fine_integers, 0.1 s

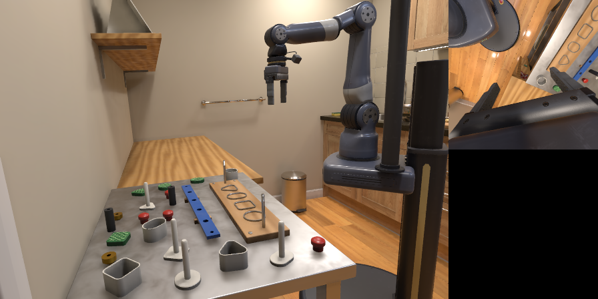R 304 257 305, 0 0 -100, 0 100 0, 110. Base. Camera -86 1227 342, 54 -82 -20, -84 -54 -6
30420,25697,30492,0,-31416,15,11000,0,0,0

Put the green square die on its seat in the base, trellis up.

30466,25704,30450,0,-31416,15,11000,0,0,0
